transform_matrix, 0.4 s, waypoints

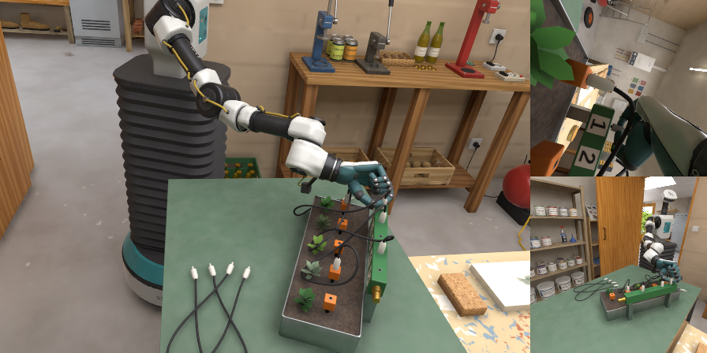R 709 -602 153, 72 -63 -31, 69 71 14, 0, tips 16 36 105, 19 57 107, 6 45 62, -10 43 56, -22 42 50. Base. Camera 521 -1420 701, -10 83 -54, 98 18 9
matrix: -0.132 0.686 0.715 0.709 0.316 0.713 -0.626 -0.602 -0.940 0.143 -0.311 0.153; gripper: 0.000; thumb: 0.016 0.036 0.105; index: 0.019 0.057 0.107; middle: 0.006 0.045 0.062; ring: -0.010 0.043 0.056; little: -0.022 0.042 0.050
base: 0.000 0.000 0.000

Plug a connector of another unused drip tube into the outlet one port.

matrix: -0.080 0.681 0.728 0.705 0.338 0.706 -0.623 -0.600 -0.938 0.196 -0.286 0.137; thumb: 0.020 0.057 0.092; index: 0.024 0.035 0.092; little: -0.021 0.041 0.050
